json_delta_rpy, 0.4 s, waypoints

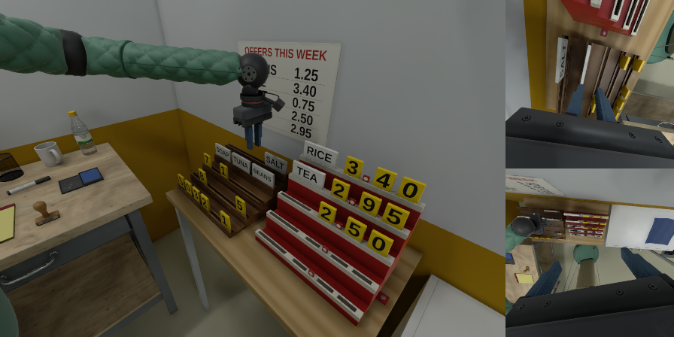R 654 -229 678, 0 0 -100, 0 -100 0, 110. L 742 74 171, 0 0 -100, -95 30 0, 22. Camera 199 -256 474, 72 45 -53, 51 -86 -3

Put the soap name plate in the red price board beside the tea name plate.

{"right": {"position": {"x": 0.0, "y": -0.2, "z": -0.1}}, "left": {"position": {"x": 55.5, "y": 137.9, "z": -33.6}, "rotation": {"roll": 0.2, "pitch": -0.1, "yaw": 0.0}}}
